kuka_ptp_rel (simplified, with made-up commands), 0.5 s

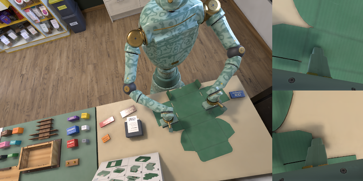R joints 54 33 -65 80 67 -84 67, 566 -224 15, 34 -1 -94, 1 -100 1, 0. L joints 65 19 -84 75 70 -79 85, 561 81 17, 34 -6 -94, 1 -100 7, 0. Torso joints 394. Base. Camera 687 -323 1061, -43 -3 -90, 31 93 -19

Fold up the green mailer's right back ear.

R: PTP_REL {A1 0.56, A2 1.06, A3 1.09, A4 2.50, A5 2.28, A6 -1.06, A7 0.63}
L: PTP_REL {A1 -0.03, A2 0.12, A3 0.01, A4 0.16, A5 -0.03, A6 0.01, A7 0.04}
L: GRIP(0.3)
